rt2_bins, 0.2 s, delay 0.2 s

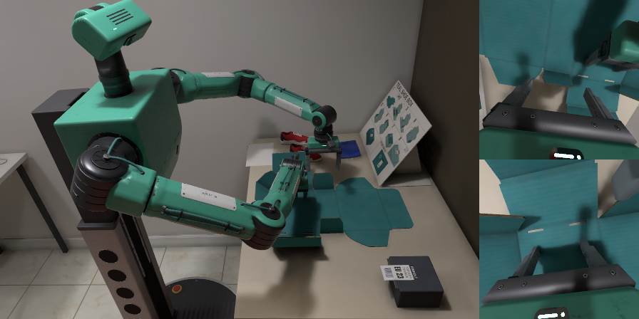R 490 253 18, -1 42 -91, 100 2 0, 79. L 609 307 109, -1 -7 -100, -100 -3 1, 100. Base. Camera 497 -858 940, -15 82 -55, 99 9 -12

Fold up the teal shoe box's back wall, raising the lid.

0 128 128 128 128 128 128 71 128 128 113 128 128 126 23 128 128 128
